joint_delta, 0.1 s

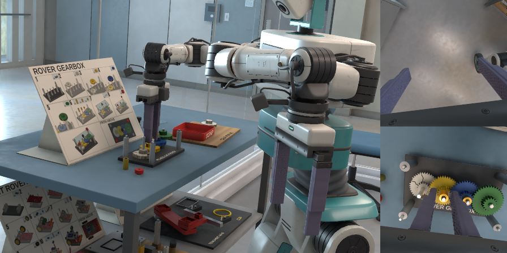R joints 78 59 -78 115 -95 95 -85, 410 -262 916, 0 0 -100, -63 -77 0, 28. L joints 95 -7 82 109 83 97 77, 314 516 994, 0 0 -100, 0 -100 0, 128. Torso joints 361. Base. Camera 756 1340 1351, -27 -93 -23, -96 26 8

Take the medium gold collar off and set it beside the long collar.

R497501499501496496500500 B500500500
